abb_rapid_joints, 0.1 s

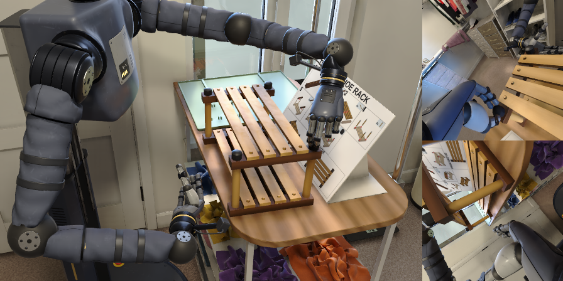R joints -14 32 -14 99 119 -79 55, 290 -100 128, -30 77 56, 24 63 -74, 96, tips 15 -12 123, 21 106 124, 4 106 125, -13 107 122, -28 104 102. L joints 80 8 -76 48 108 -77 -68, 611 -26 214, 0 1 -100, 23 97 1, 17, tips 13 -31 125, 24 -63 125, 6 -63 126, -10 -41 66, -21 -39 59. Torso joints 816. Base. Camera 461 -967 806, -10 83 -55, 99 12 -1
T_ROB_R: MoveAbsJ [-13.9,31.5,-13.7,98.9,119.4,-78.9,54.9], vmax, fine, tool0;
T_ROB_R: g_MoveTo 96.0;
T_ROB_R: Set_thumb [15.0,-12.1,123.0];
T_ROB_R: Set_index [21.1,105.7,124.2];
T_ROB_R: Set_middle [4.0,106.4,125.3];
T_ROB_R: Set_ring [-12.5,106.7,121.6];
T_ROB_R: Set_little [-28.2,104.4,102.2];
T_ROB_L: MoveAbsJ [79.6,7.6,-75.8,47.6,107.5,-77.3,-68.0], vmax, fine, tool0;
T_ROB_L: g_MoveTo 17.2;
T_ROB_L: Set_thumb [12.9,-31.0,124.8];
T_ROB_L: Set_index [24.0,-63.0,125.3];
T_ROB_L: Set_middle [6.3,-63.4,125.8];
T_ROB_L: Set_ring [-9.6,-40.5,65.8];
T_ROB_L: Set_little [-21.5,-39.2,59.5];
Set_torso [816.5];
Set_base [0.0,0.0,0.0];

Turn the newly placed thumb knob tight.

T_ROB_R: MoveAbsJ [-13.9,31.5,-13.7,99.0,119.5,-78.9,54.9], vmax, fine, tool0;
T_ROB_R: Set_thumb [14.9,-12.0,123.1];
T_ROB_R: Set_index [21.1,105.6,124.3];
T_ROB_R: Set_middle [3.9,106.3,125.3];
T_ROB_R: Set_ring [-12.6,106.7,121.6];
T_ROB_R: Set_little [-28.2,104.3,102.2];
T_ROB_L: MoveAbsJ [79.9,7.7,-75.7,48.1,107.6,-77.5,-67.8], vmax, fine, tool0;
T_ROB_L: g_MoveTo 16.4;
T_ROB_L: Set_thumb [12.1,-31.6,124.7];
T_ROB_L: Set_index [23.4,-62.7,125.1];
T_ROB_L: Set_middle [6.5,-62.8,126.0];
T_ROB_L: Set_ring [-9.7,-40.5,65.3];
T_ROB_L: Set_little [-21.2,-39.0,59.7];
